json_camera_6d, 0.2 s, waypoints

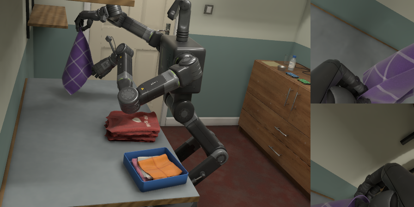R -392 -385 1715, -50 65 57, -85 -48 -19, 0, tips 16 45 121, 22 57 125, 4 55 124, -13 53 122, -27 54 109. L -325 -176 1759, -47 20 86, 68 -53 50, 0, tips 15 -40 125, 22 -51 126, 4 -49 126, -13 -47 122, -28 -49 110. Base. Camera 784, 13 -91 -40
{"right": {"position": [-0.392, -0.385, 1.715], "rotation": [-0.154, 0.584, -0.797, -0.854, -0.484, -0.190], "gripper": 0.000, "thumb": [0.016, 0.045, 0.121], "index": [0.022, 0.057, 0.125], "middle": [0.004, 0.055, 0.124], "ring": [-0.013, 0.053, 0.122], "little": [-0.027, 0.054, 0.109]}, "left": {"position": [-0.325, -0.176, 1.759], "rotation": [-0.558, -0.822, -0.118, 0.681, -0.535, 0.500], "gripper": 0.000, "thumb": [0.015, -0.040, 0.125], "index": [0.022, -0.051, 0.126], "middle": [0.004, -0.049, 0.126], "ring": [-0.013, -0.047, 0.122], "little": [-0.028, -0.049, 0.110]}, "base": [0.000, 0.000, 0.000]}

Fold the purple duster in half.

{"right": {"position": [-0.392, -0.386, 1.720], "rotation": [-0.112, 0.586, -0.803, -0.857, -0.466, -0.220], "gripper": 0.000, "thumb": [0.017, 0.055, 0.117], "index": [0.020, 0.047, 0.122], "middle": [0.004, 0.053, 0.123], "ring": [-0.013, 0.053, 0.122], "little": [-0.027, 0.054, 0.109]}, "left": {"position": [-0.324, -0.178, 1.753], "rotation": [-0.529, -0.846, -0.071, 0.726, -0.495, 0.477], "gripper": 0.000, "thumb": [0.018, -0.064, 0.115], "index": [0.020, -0.038, 0.120], "middle": [0.005, -0.041, 0.123], "ring": [-0.013, -0.047, 0.122], "little": [-0.027, -0.049, 0.110]}, "base": [0.000, 0.000, 0.000]}
